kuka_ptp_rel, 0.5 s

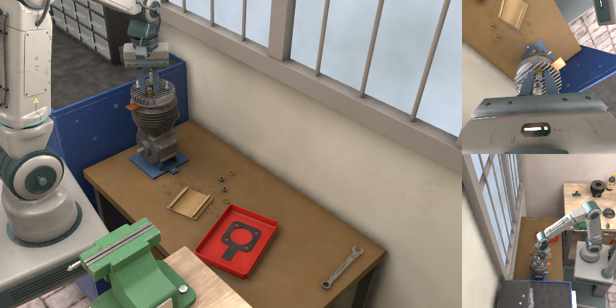R joints -8 8 18 115 -3 57 146, 425 173 280, -1 0 -100, -89 46 1, 22. Torso joints 502. Base. Camera -38 -881 943, 45 65 -61, 83 -56 2

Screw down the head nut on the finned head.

PTP_REL {A1 7.24, A2 0.33, A3 8.04, A4 0.24, A5 -1.75, A6 -0.35, A7 -38.85}
